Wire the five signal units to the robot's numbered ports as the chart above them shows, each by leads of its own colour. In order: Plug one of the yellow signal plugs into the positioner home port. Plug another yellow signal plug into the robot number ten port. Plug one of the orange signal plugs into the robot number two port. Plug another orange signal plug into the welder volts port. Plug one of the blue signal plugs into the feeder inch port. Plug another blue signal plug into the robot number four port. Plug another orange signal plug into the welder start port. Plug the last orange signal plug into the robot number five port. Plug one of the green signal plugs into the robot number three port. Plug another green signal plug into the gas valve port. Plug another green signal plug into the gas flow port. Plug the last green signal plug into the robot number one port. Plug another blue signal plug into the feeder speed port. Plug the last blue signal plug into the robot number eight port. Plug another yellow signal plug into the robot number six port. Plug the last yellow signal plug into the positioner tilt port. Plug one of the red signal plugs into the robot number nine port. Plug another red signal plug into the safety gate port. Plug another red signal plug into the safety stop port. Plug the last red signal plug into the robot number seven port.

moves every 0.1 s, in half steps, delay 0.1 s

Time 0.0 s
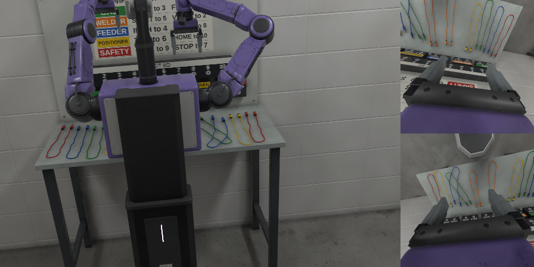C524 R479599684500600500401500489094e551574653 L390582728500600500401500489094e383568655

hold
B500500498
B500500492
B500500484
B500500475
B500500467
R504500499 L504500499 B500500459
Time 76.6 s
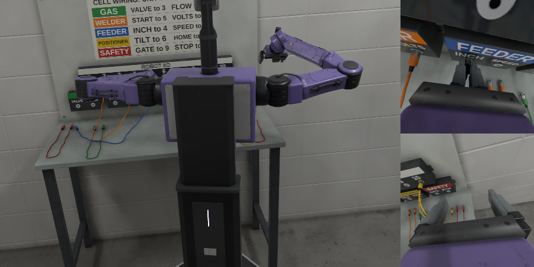C524 R573629752492559580600500509094e632620649 L424679773492572568599500511015e373627673

hold
L499500496498500500515
hold
hold
R502500498 L502500500
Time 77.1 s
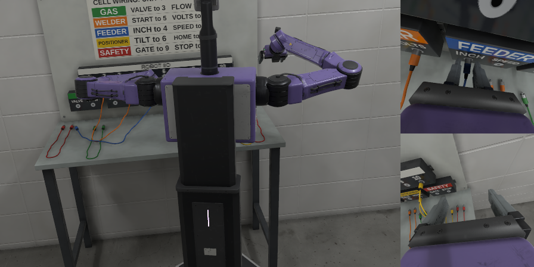C524 R573629752492559581600500509094e632620649 L424679772492573568599500511030e373627673

L503492495
L503478485
L497458472
L487440464502498500500
L471422463
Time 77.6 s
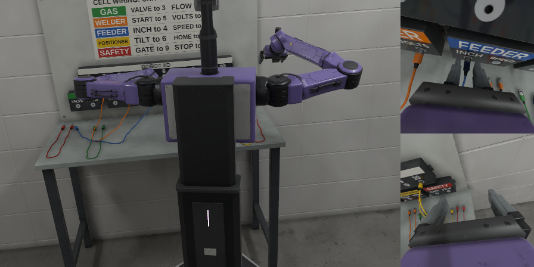C524 R573629752492559580600500509094e632620648 L424674769492573568599500512030e372626670

R500498500 L453408464500494500500
L435396467500494500500
L425388467500492500500
L419388468500492500500
L419394470500492500500
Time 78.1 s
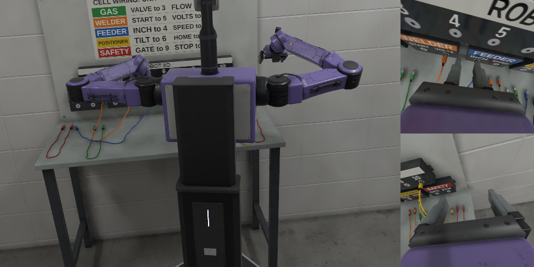C524 R573629752492559581600500509094e632620649 L412655763489572568599500516030e369625657

L422406472500492500500
Re498500500 L424420475500492500500e495496460
L422432476500492500500
L418442476500490502500
L412452477500490502500
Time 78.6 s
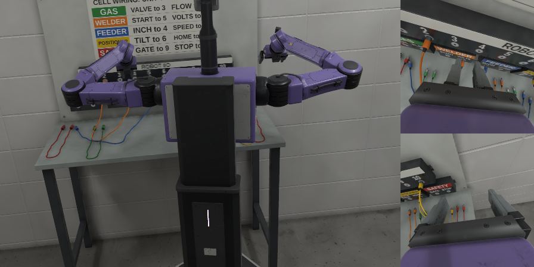C524 R573629752492559581600500509094e632620649 L398640758486572568598500520030e368625651

L404460477500490502500
L401472480500490500500
L399482480502490500500
L401496482502490500500
L403506481502490500500
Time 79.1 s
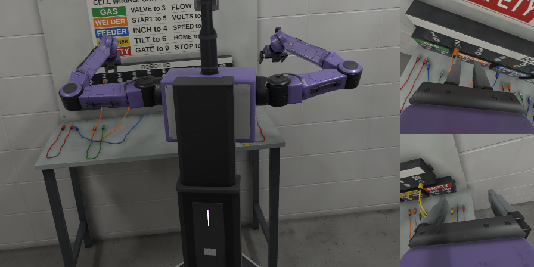C524 R573629752492559581600500509094e632620649 L378633753481572567596500527030e368627642

L405518483500490502500
L410528484500490500500
L418538487500490502500e504506465
L424548487e504504467
L433558488500492502500
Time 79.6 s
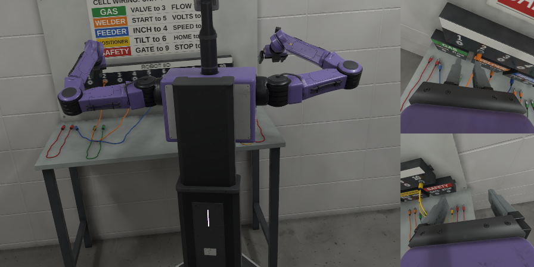C524 R573629752492559581600500509094e632619649 L360639750476571566594500533030e369628635

L437568487500494500500
L439582489500494500500
L439598489500494500500
L441614488502494500500
L439624489502492500500
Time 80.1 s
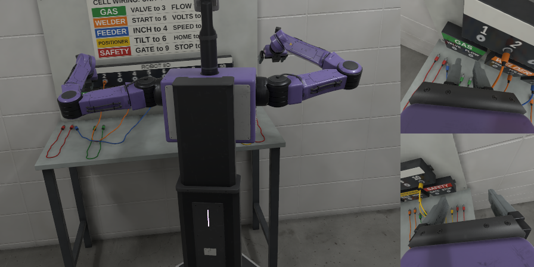C524 R573629752492559581600500509094e632620649 L348655748474571565593500537030e370631630

L439632489
L439634487500494500500
L439634489500494500500e501512504
L441632488500494502500e498508513
L445618490500494502500
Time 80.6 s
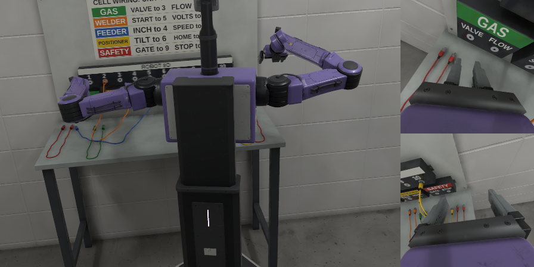C524 R573629752492559581600500509094e632620649 L337679746471571564591500541030e370634629

L455596490
L470564493500496500500
L485534497
hold
hold
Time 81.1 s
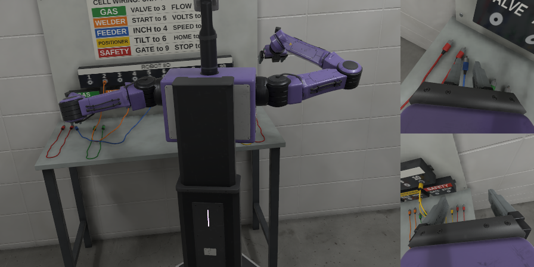C524 R573629752492559581600500509094e632620649 L330694745469571563590500543030e370635632

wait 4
L498506502
L497514507502498500500
L494528511
L493536516
L493538516500498500500
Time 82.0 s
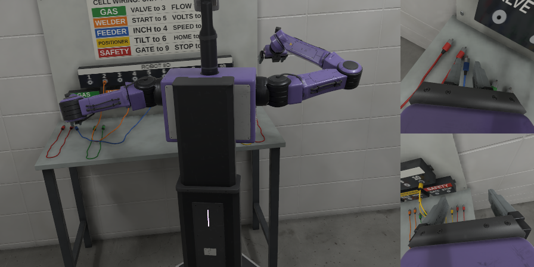C524 R573629752492559581600500509094e632620649 L329697746469571564590500544030e369635634

L492530514
L496518509
hold
hold
L500500500500500500470
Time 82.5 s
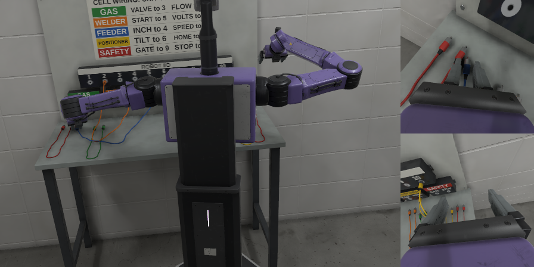C524 R573629752492559581600500509094e632620649 L328702748468571563589500545030e369635638

hold
hold
hold
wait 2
L505484493
L510462486
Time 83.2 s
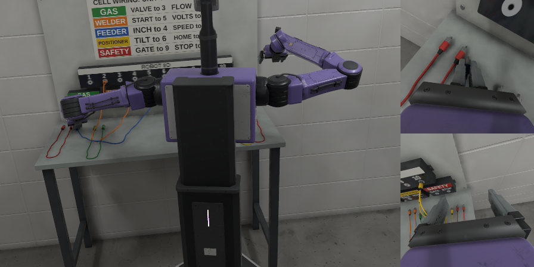C524 R573629752492559581600500509094e632620649 L328702748468571563589500545015e369635637

L521430480
L533402478500502500500
L546380483500506500500
L555368490500508500500
L560362493500510500500
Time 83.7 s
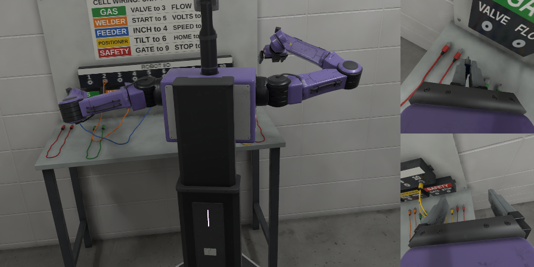C524 R573629752492559581600500509094e632620649 L333686745469571564590500544015e370635630

L562360497500510500500
L562362497500510500500e501478486
L562366497500510500500
L563380499500508500500
L565394498500508500500
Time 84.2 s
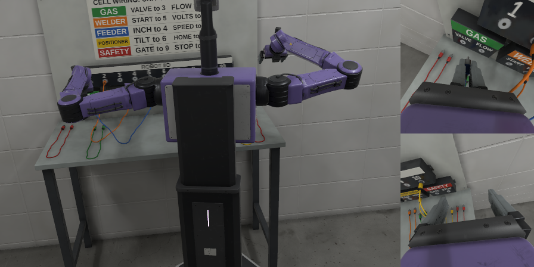C524 R573629752492559581600500509094e632620649 L346657744473570566593500537015e371631625

L569410501500510500500
L572424503500510500500
L576440504500510500500
L581454508500512500500
L589470508500512500500
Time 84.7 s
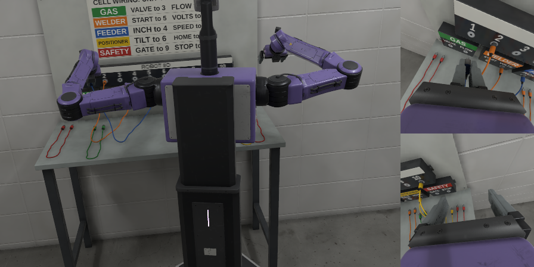C524 R573629752492559581600500509094e632620649 L361642744478570568595500531015e370630627

L596482511500512500500
L607494517500514498500
L616502525500516498500
L620508533500516498500e490482547
L620512543500516500500e490480559
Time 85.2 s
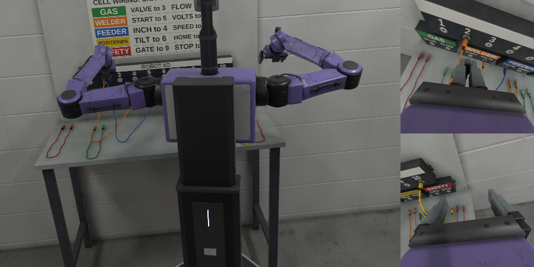C524 R573629752492559581600500509094e632620649 L381641748484570569597500522015e369629633

L618518554500516500500
L613522563500516500500
L600528567500514500500
L581530566500512500500
L554530559
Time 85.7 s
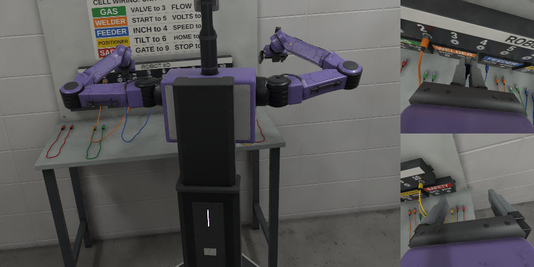C524 R573629752492559581600500509094e632620649 L402645760491571570599500513015e368625649

L529528550
L512520532
L503512518
hold
hold
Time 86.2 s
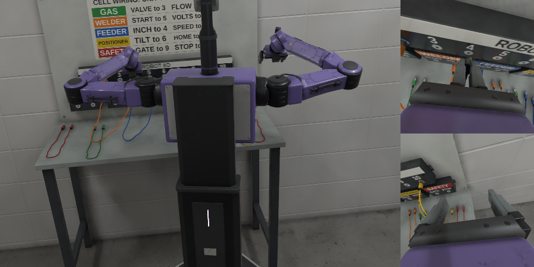C524 R573629752492559581600500509094e632620649 L406649767492571570599500511015e369625656

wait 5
L498500498
hold
hold
hold
hold
L501498506498500500500
L500498510496502499500
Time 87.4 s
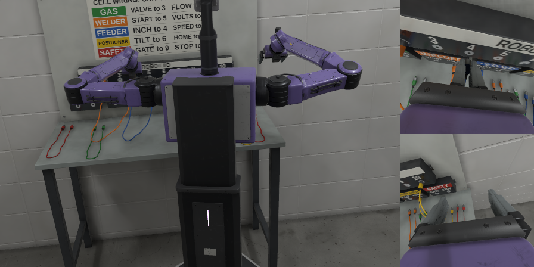C524 R573629752492559581600500509094e632620649 L406649766492570571599500511015e369625656

L499498516
L499498518
L500500520500500500500
L498500521
L496500525
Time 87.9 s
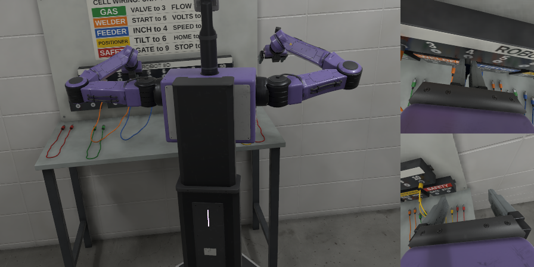C524 R573629752492559581600500509094e632620649 L406649769493572569599500510015e369625659

L497500527
L496500525
L496500521
L499500504
L499500496
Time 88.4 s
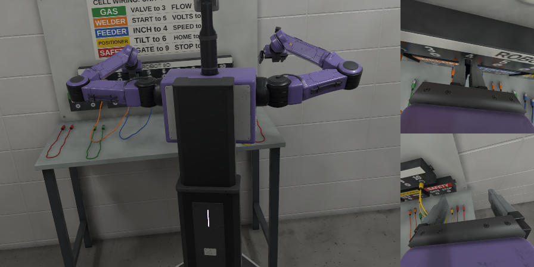C524 R573629752492559581600500510094e632620649 L406649771493573568599500510015e370624661

L499500494
hold
hold
R500500498
hold
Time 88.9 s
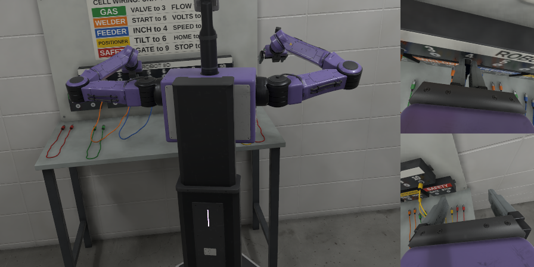C524 R573629752492559580600500509094e632620649 L406649771493571570599500510015e369625660

hold
L499500496500500500515
hold
hold
hold
L503492495
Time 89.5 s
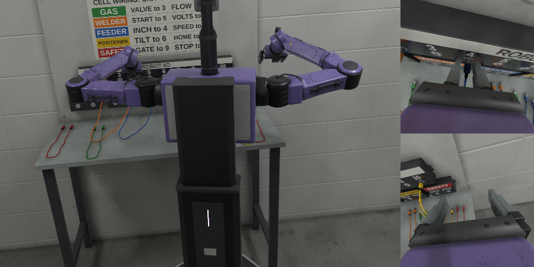C524 R573629752492559581600500509094e632620649 L405649770493571570599500510030e369625659

L503478485
L511464470
L518458456500498500500
L535464445500496500500
L552478438500494500500
